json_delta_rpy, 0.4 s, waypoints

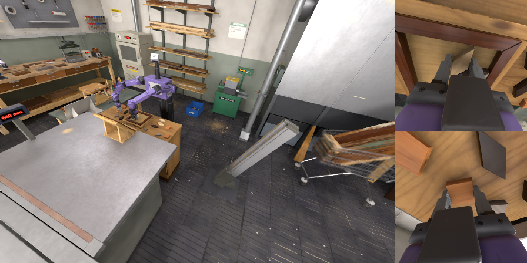R 495 -336 27, 0 0 -100, 41 91 0, 53. L 560 -20 45, 0 0 -100, 0 -100 0, 43. Base. Camera 1637 1173 1115, -73 -24 -64, -39 92 10

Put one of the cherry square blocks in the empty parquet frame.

{"right": {"position": {"x": 11.3, "y": 38.7, "z": 33.0}, "rotation": {"roll": 0.1, "pitch": -0.1, "yaw": 2.9}, "grip": 0.46}, "left": {"position": {"x": -3.9, "y": 40.2, "z": 21.9}, "rotation": {"roll": 0.1, "pitch": 0.0, "yaw": -8.4}, "grip": 0.45}}
